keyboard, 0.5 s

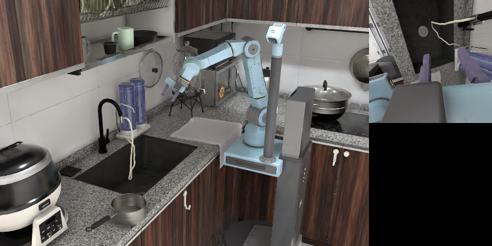R -61 667 2000, -51 85 -15, -82 -43 37, 50. Base. Camera 1032, 0 37 93, 100 0 0

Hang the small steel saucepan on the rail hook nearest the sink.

> d87 f17 s79 k4 e10 l17 x1
